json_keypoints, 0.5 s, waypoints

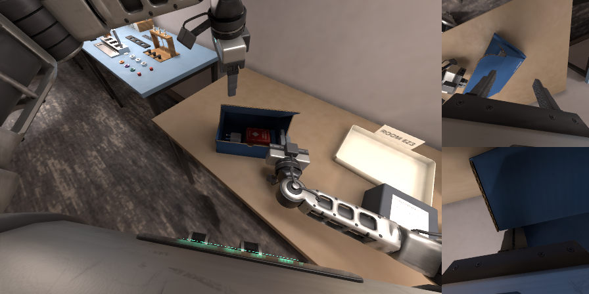R 463 -149 904, 100 -3 -6, 3 100 4, 2. L 490 52 1064, 23 -1 -97, 90 38 21, 78. Base. Head 9 55. Camera 111 11 1286, 57 9 -82, 16 -99 0
{"right": {"points": [343.2, -145.1, 911.1, 462.5, -159.8, 903.1, 463.3, -137.8, 903.9]}, "left": {"points": [462.4, 54.3, 1181.0, 534.1, 70.9, 1074.4, 446.1, 34.0, 1054.1]}, "base": [0.0, 0.0, 0.000], "head": [0.156, 0.957]}

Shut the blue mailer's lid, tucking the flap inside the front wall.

{"right": {"points": [343.3, -144.9, 910.9, 462.6, -158.9, 902.4, 463.4, -138.9, 903.2]}, "left": {"points": [474.3, -39.1, 1172.9, 538.3, -34.4, 1060.4, 442.0, -43.8, 1047.6]}, "base": [0.0, 0.1, 0.000], "head": [0.156, 0.956]}
